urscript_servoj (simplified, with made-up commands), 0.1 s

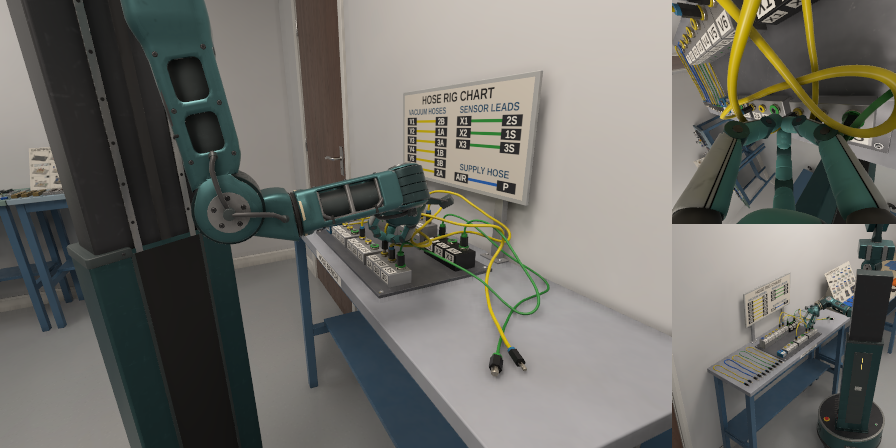R joints -56 0 97 69 -66 129, 120 393 972, -50 37 -78, 12 -86 -49, 1, tips 0 -11 154, 4 2 151, -10 6 152. Torso joints 829. Base. Camera 510 -223 1230, -63 71 -30, 76 65 -6
servoj([-0.9844, -0.0080, 1.6942, 1.1974, -1.1521, 2.2513])
rq_move(253)
set_thumb([0.000, -0.011, 0.154])
set_index([0.004, 0.002, 0.151])
set_middle([-0.010, 0.006, 0.152])
set_torso([0.829])
set_base([0.000, 0.000, 0.0000])

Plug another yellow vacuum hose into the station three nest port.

servoj([-0.9882, -0.0179, 1.6706, 1.2066, -1.1411, 2.2320])
rq_move(255)
set_thumb([0.000, -0.006, 0.152])
set_index([0.007, 0.003, 0.152])
set_middle([-0.009, 0.005, 0.151])
set_base([0.000, 0.000, 0.0005])
